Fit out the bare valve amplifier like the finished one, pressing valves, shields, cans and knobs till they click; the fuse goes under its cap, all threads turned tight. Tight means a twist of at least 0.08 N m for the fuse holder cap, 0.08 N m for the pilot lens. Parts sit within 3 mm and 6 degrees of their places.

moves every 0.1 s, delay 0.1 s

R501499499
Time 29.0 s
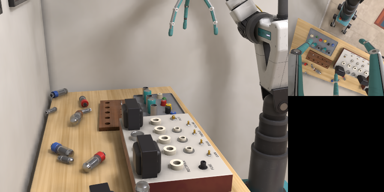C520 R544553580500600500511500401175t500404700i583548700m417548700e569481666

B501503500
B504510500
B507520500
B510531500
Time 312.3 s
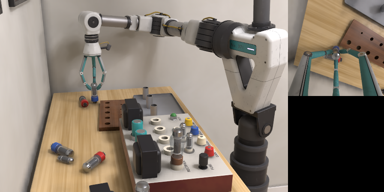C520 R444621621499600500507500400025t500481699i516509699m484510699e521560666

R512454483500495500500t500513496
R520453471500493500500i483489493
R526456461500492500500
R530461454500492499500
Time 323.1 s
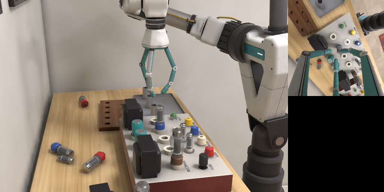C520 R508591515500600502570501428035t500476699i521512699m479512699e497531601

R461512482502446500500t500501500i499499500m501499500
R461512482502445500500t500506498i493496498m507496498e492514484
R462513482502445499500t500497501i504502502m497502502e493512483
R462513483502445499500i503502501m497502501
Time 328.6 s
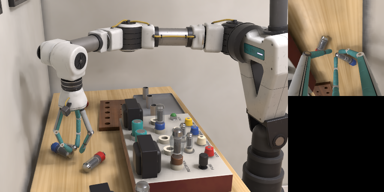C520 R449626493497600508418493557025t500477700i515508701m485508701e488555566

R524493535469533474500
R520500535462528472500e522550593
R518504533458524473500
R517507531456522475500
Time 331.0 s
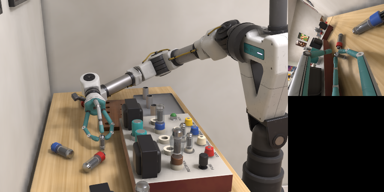C520 R465629514525532409492595531025t500477700i515507701m485507701e521597631

hold
Ri497500499m503500499
Ri499500500m501500500
Ri501500500m499500500
Rt500498500i501501500m499501500
Rt500497500i502502500m498502500
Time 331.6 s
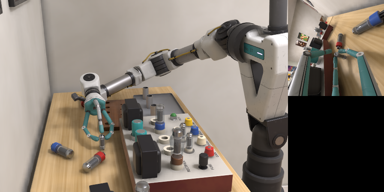C520 R465629514525532409492595531026t500477700i516507701m484506701e521597631

Rt500497500i502502500m498502500
Rt500495500i505504500m495504500
Rt500498500i506504499m494505499
Rt500501500i503503499m496503499
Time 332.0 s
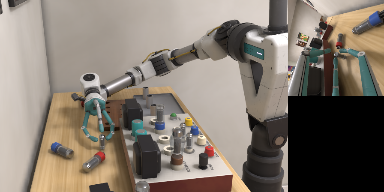C520 R465629514525532409492595531033t500473700i519509701m482509701e521597631

Rt500503500
Rt500503500m501500500
R501498498505500501500
R502497497510500503500
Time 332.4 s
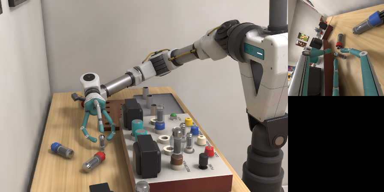C520 R465629514525533409492594532037t500475700i522512700m478512700e521597631

R503495495519499506500
R504494493527499507500
R503493492532500509500
R502494492534500509500
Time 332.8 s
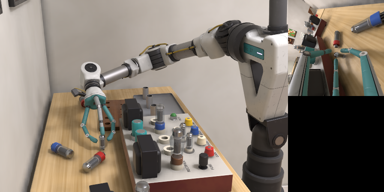C520 R466629513523555419486584553037t500475700i522512700m479512700e517590631

R502495493535500510500
R502496492535500510500
R502497492535500510500
R503497492535500510500e466461455
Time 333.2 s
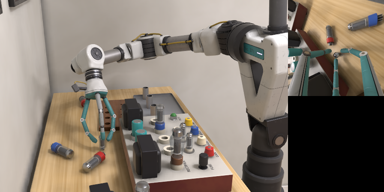C520 R466630512515584448478554581037t500475700i522512700m479512700e507577624

R502497492535500510500
R502497492534501510500
R502498493528501508500
R502498495520500506500
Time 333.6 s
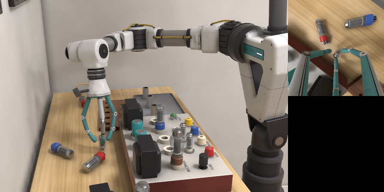C520 R465631512504599486474514596037t500475700i522512700m479512700e495564607

R502499498511500503500
R501499499505500502500
R501499500
hold
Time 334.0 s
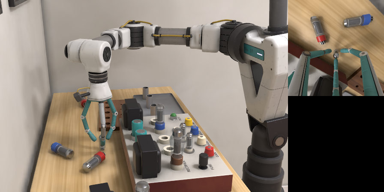C520 R465631512500600500474500597037t500475700i522512700m479512700e491559598

hold
hold
R502499498t500503500i497498500m503498500
R503499497t500505500i494497500m506497500
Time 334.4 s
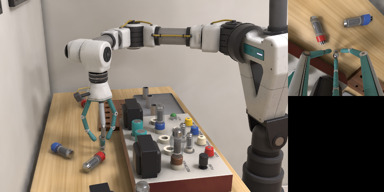C520 R465631513500600500474500597036t500476700i522512700m479512700e491559597

Rt500505500
Rt500505500i494497500m506497500
Rt500505500i494497500m506497500
R501498499t500505500i495497500m506497500
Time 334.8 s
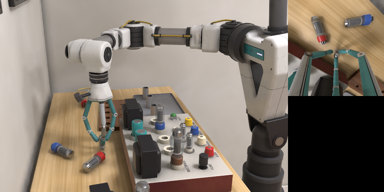C520 R466631512500600500474500597023t500481700i516509700m485509700e491559597

R501494499t500505500i499499499m501499499
R501487499t500505500i499500499
R501475499t500503499i493497498m507496498
R502462500500501500500t500506497i486492495m515492495
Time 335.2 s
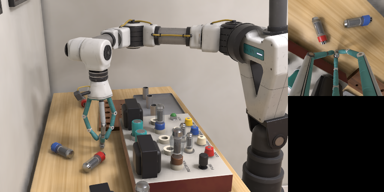C520 R465629512500600500474500597018t500487700i515508700m486508700e491559597

R506448500500503500500t500511495i480488492m521489492
R512439501500505500500t500513495i479489492m522490492
R522437502501506500500
R532439504501507500500i479490492m521490492
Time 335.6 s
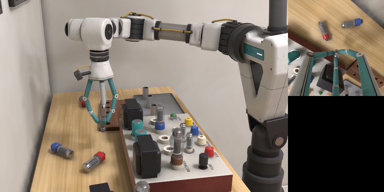C520 R468611512500600500478500598015t500488699i514506700m488506700e491552597

R542445505501507499500e506474508
R550451506500507499500i479491492e509468511
R557460507500507499500e512465515
R562468508500507500500
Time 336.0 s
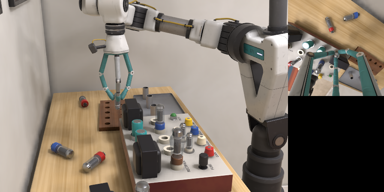C520 R482593514500600500486500599015t500488699i514507700m488506700e493541599

R565477509500507500500
R567486510501507499500
R568497509501507499500
R567508509501507499500e503496506
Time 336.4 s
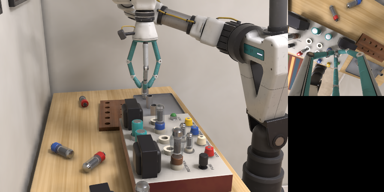C520 R504585518499600500495500600015t500488699i514507700m488506700e497533603

R563522508500507499500e502500505
R556534508500507499500
R543546506500507499500
R531551504500506499500i478492492m521491491
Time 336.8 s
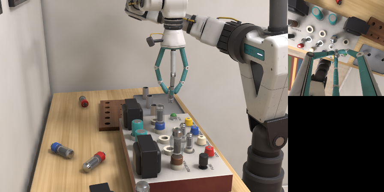C520 R525594521499600500503500600014t500488699i514507700m488506700e497531604

R518543502500504499500
R509530500500503499500
R504516499
hold
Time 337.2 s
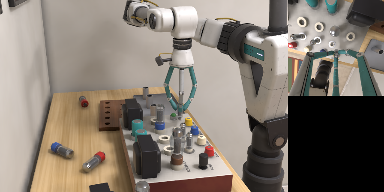C520 R531607522500600500508500600014t500488698i513507700m488507700e495538602

hold
hold
hold
R499500496
R497500492501500500500
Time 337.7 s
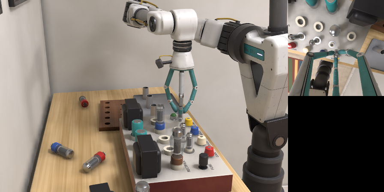C520 R531609522501600500509500600014t500488698i513507700m488507700e495539602

R495501486501500499500
R494502482502500499500t500511496m522492491
R494505483502500499500
R495507486
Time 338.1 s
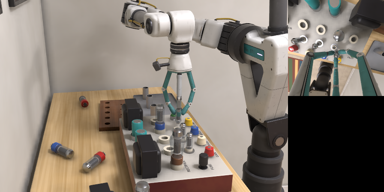C520 R529610517502600502509498600014t500489698i514507700m488507700e493539598

R498508491
R500507496500500500500e500502501
R501506498
R501505499
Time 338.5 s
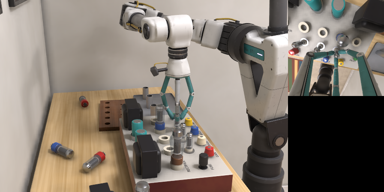C520 R528613515502600503509497600014t500489698i514508700m488507700e492540594

hold
hold
hold
Rt500509498i477492492
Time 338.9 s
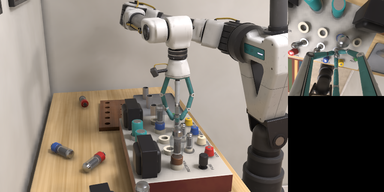C520 R528613514502600503509497600014t500489698i514508700m488507700e492540594

hold
hold
R501504500
R501506500
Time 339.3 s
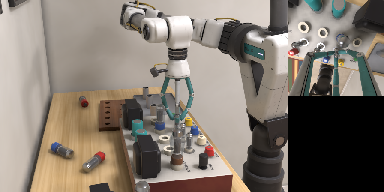C520 R528613514502600502509497600014t500489699i514508700m488507700e492540594

R501508500
R502509500
hold
hold
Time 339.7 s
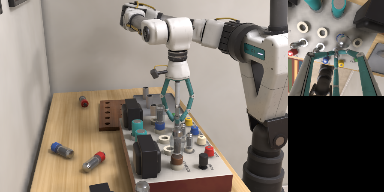C520 R528614514502600502509497600014t500489699i513508700m488508700e492541594

R501504500
R501503500
R501502500
hold
R501502500
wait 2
Rt500505498i488496496m512496496
Rt500501500i500500501m500500501
Rt500499500i501500500m499500500
Rt500498500i501501500m499501500
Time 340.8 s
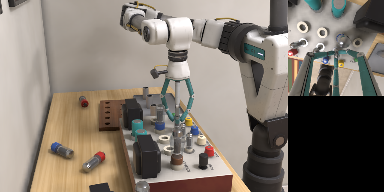C520 R528614514502600502509497600016t500489699i514508700m487508700e492541594

R501500500t500498500i501501499m499501499
Rt500497500i502502500m499501500
Rt500491501i506504500m494504500
Rt500490501i507503500m493504500
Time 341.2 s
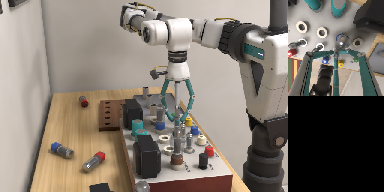C520 R528615515502600503509497600022t500485699i516510700m484509700e492541594

Rt500492500
Ri502501500
hold
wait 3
R501494499
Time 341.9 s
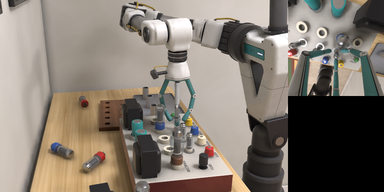C520 R528615515502600503509497600038t500475699i522513700m478513700e492541594

R501487499
R502476499
R501468503
R496469520
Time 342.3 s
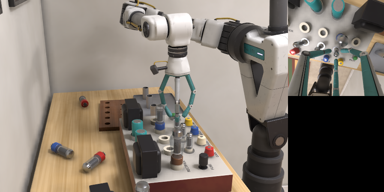C520 R528610515502600503509497600038t500475699i522513700m478513700e492539594

R490475540
R485488560e530508578
R482498570499499500500
R481507574
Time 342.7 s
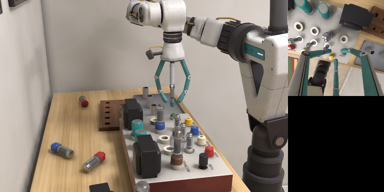C520 R524603529502600502509498600038t500475699i522513700m478513700e498538609

R481512574500500501500
R481516573500500501500
R482520571
R483524567500500501500
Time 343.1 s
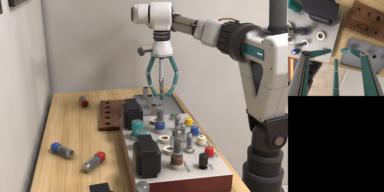C520 R516607555502600500508500600038t500475699i522513700m478513700e517547639

R485528561
R489527545
R494523527501500501500
R497514511
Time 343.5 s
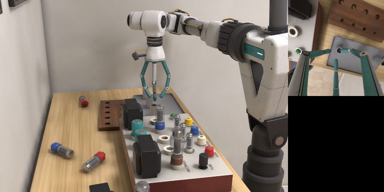C520 R511617575501600500508500600038t500475699i522513700m478513700e540555656

R499506503
hold
hold
hold
R501504498500500501500
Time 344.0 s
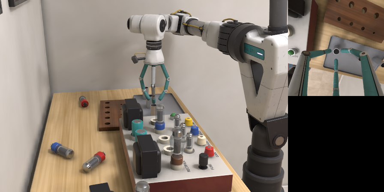C520 R511619577501600500508500600038t500475699i522513700m478513700e544556658

R501510498
R501517498
R501520499
R501518499
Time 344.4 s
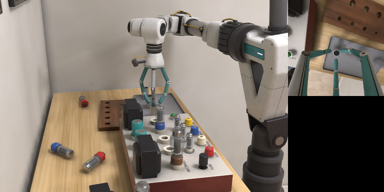C520 R510624577500600500508500600038t500475699i522513700m478513700e544557658

R502513499
hold
hold
R501500499
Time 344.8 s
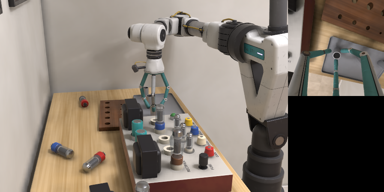C520 R510628577500600500508500600038t500475699i522513700m478513700e544558658

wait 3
Rt500504500i495497499m505497499
hold
Rt500504501i495497500m505497500
Rt500504500i496498500m504498500
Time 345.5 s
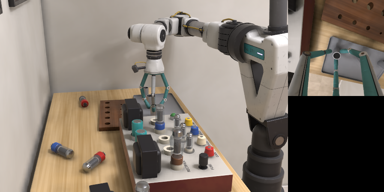C520 R510628577500600500508500600030t500478699i518511699m481511699e544558658

Rt500505500i496498500m504498500
Rt500506500i495497500m504497500
Rt500502499i497498499m503498499
Rt500507497i490494496m510494496
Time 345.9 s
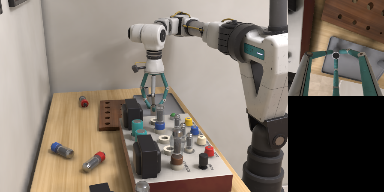C520 R510628577500600500508500600024t500482700i516510700m484510700e544558658

Rt500512495i483490493m517490493
Rt500514496i482490493m518490493
R501496499t500513496
R501491499
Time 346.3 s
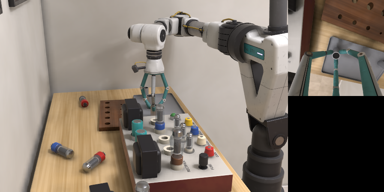C520 R510628577500600500508500600022t500483699i515509699m485509699e544558658

R502481497t500512496
R503468494
R505459483e485489494
R508457469e470483485
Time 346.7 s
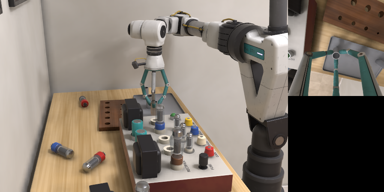C520 R511623576500600500508500600022t500483699i515509699m485509699e543557658

R511460455500500500500e455480473
R514465447
R515469443
R516473441
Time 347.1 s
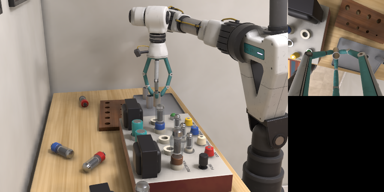C520 R513609563500600500508500600022t500483699i515509699m485509699e528550649

R516476440
R516478439e455476442
R517480439e461473439
R517481438499501500500
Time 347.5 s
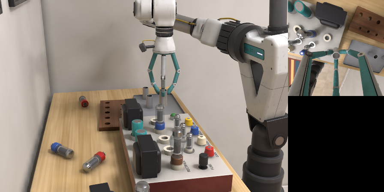C520 R518601542500600500508500600022t500483699i515509699m485509699e509542628

R517483438
R517485438
R516487438
R517488437e487481435
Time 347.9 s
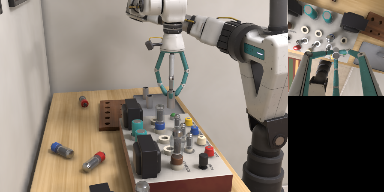C520 R524595521500600500509500600022t500483699i515509699m485509699e497533604

R517489437e493481434
R517491437
R516495438500501500500
R516500440
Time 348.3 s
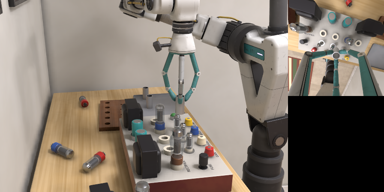C520 R529591499500600500509500600022t500483699i515509699m485509699e494526579

R514506451
R510511468
R505510485t500511497i482490493m518491493
R502506495
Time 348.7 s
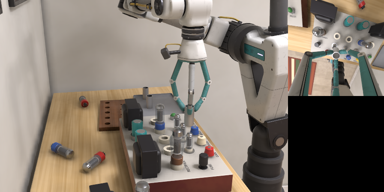C520 R534593481500600501510499600022t500483699i515509699m485509699e494524560

R501502499
R501500500499500500500
hold
hold
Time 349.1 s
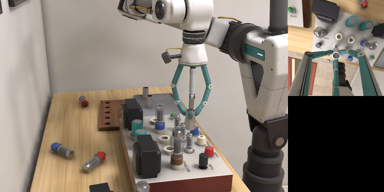C520 R534595480500600500510500600022t500483699i515509699m485509699e494525559

R502504499500500501500
R502508499501500501500
R502511499
R501511499501500501500i481491493m518490493
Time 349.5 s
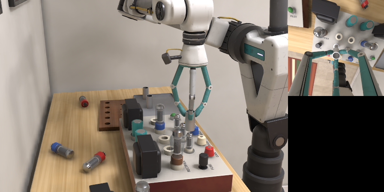C520 R534596480499600500510500600022t500483699i515509699m485509699e494526559

R501511499
R501511499
R502513499
R502517499
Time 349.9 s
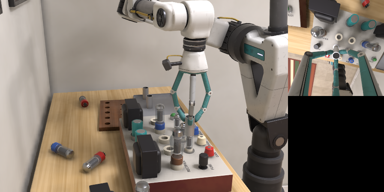C520 R534600480499600501510499600022t500483699i515509699m485509699e493527558

R502522499
R501525499
R501524500
R501519500e498508500
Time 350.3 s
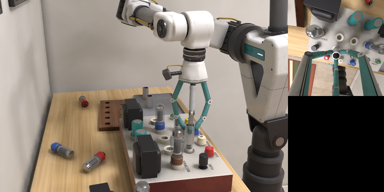C520 R534607480499600501510499600022t500483699i515509699m485509699e492531557

hold
R502504499
hold
hold
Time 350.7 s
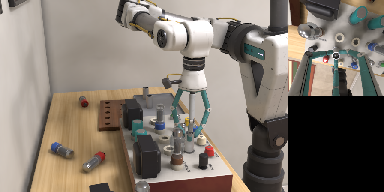C520 R534612480499600501510499600022t500483699i515509699m485509699e492533557

R501502499t500523491i466482483m533482484
R501504499t500539481i448471466m551471467
R501507499t500547476i441466457m559467458
R501509500i441466456m559466457
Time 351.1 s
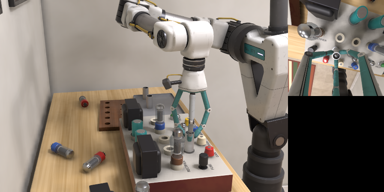C520 R534613480499600501510499600020t500485698i514510699m486509698e492533557

R501512500t500544477
R501514500t500546475i443465459m558465459
R501515500
R500516500
